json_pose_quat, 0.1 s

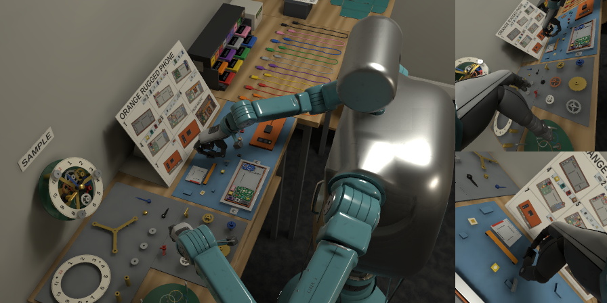R 534 -129 33, 0 0 -100, 99 14 0, 13, tips 17 27 107, 17 65 108, 6 44 65. L 422 302 149, 0 0 -100, -77 64 0, 96, tips 15 12 123, 21 -106 124, 4 -106 125. Base. Camera 88 891 1253, 24 -64 -73, -94 -34 -1
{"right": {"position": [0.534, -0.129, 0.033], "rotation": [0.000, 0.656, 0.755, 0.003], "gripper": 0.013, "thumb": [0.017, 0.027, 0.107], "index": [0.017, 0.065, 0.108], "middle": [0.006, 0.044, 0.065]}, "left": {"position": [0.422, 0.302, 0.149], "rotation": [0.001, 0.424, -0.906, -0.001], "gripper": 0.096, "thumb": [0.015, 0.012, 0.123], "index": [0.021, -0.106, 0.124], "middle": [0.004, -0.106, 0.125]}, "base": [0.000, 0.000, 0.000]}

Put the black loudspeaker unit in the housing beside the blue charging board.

{"right": {"position": [0.489, -0.131, 0.035], "rotation": [0.000, 0.672, 0.740, 0.003], "gripper": 0.000, "thumb": [0.017, 0.030, 0.105], "index": [0.018, 0.061, 0.107]}, "left": {"position": [0.422, 0.302, 0.150]}}
